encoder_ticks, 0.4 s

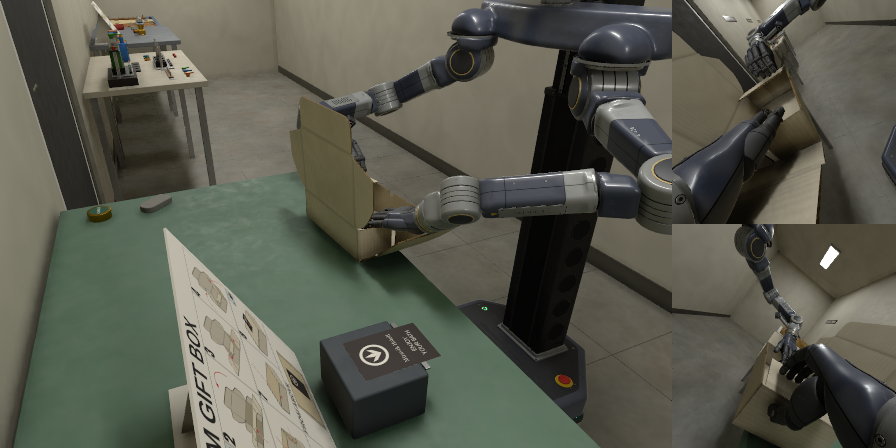R joints 58 62 -84 76 134 -80 -88, 446 -133 860, -7 58 -81, -9 80 59, 46, tips 15 17 124, 21 77 125, 4 77 125, -12 78 122, -27 81 109. L joints 59 74 -102 93 116 -47 -57, 447 120 794, -1 -21 -98, -25 95 -20, 29, tips 55 -104 74, 27 -143 96, 5 -154 102, -18 -145 97, -40 -124 84. Torso joints 482. Base. Camera 900 876 1328, -33 -82 -48, -93 38 -2
2709,2755,1092,2912,3577,1138,1043,46,15,17,124,21,77,125,4,77,125,-12,78,122,-27,81,109,2723,2891,884,3111,3362,1509,1395,29,55,-104,74,27,-143,96,5,-154,102,-18,-145,97,-40,-124,84,482,0,0,2048

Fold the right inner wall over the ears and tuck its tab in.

2658,2851,1047,2957,3489,1191,1173,36,15,24,123,21,74,125,4,75,125,-12,72,122,-27,74,109,2720,2888,878,3108,3357,1510,1394,30,57,-103,75,27,-143,96,5,-153,102,-18,-145,97,-40,-122,86,480,0,0,2048
